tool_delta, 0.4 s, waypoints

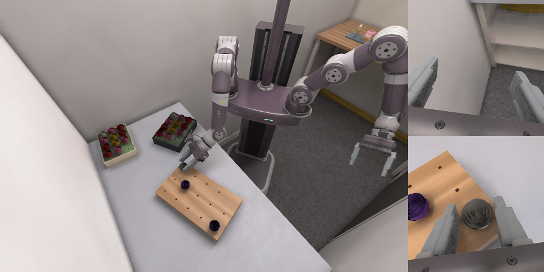R -132 818 516, -72 61 -34, -43 0 91, 46. L 607 729 420, -37 65 -66, -62 35 70, 94. Base. Camera 904, -4 77 64, 100 5 0

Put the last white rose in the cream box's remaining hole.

R491500506500500500494 L500500500500500500500
